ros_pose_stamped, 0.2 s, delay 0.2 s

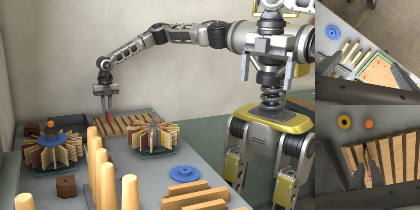R 340 -610 80, 0 1 -100, -91 40 0, 15. L 369 164 367, 0 0 -100, 0 100 0, 110. Base. Camera 1144 577 585, -65 -69 -32, -73 69 0
right_pose: {position: {x: 0.3400, y: -0.6104, z: 0.0802}, orientation: {x: -0.546, y: 0.838, z: 0.003, w: 0.003}}
right_gripper: {position: 0.0150}
left_pose: {position: {x: 0.3691, y: 0.1642, z: 0.3671}, orientation: {x: -0.001, y: 1.000, z: 0.000, w: 0.000}}
left_gripper: {position: 0.1100}
base: {forward: 0.0000, left: 0.0000, turn_left: 0.000}

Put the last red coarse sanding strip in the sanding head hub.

right_pose: {position: {x: 0.3400, y: -0.6098, z: 0.0635}, orientation: {x: -0.546, y: 0.838, z: 0.002, w: -0.001}}
left_pose: {position: {x: 0.3689, y: 0.1644, z: 0.3668}, orientation: {x: -0.001, y: 1.000, z: 0.000, w: 0.000}}
